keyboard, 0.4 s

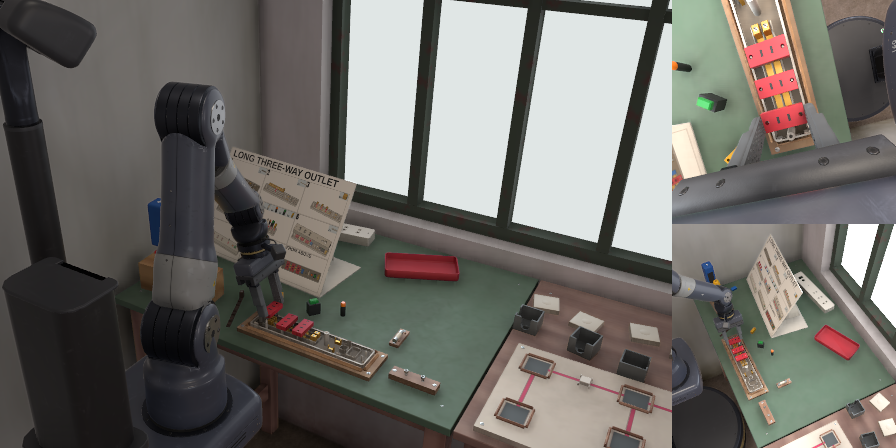R -119 817 1234, 24 96 -14, -49 0 -87, 49. Base. Camera 882, 1 45 89, 100 -3 0

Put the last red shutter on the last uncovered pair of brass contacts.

> f13 x4
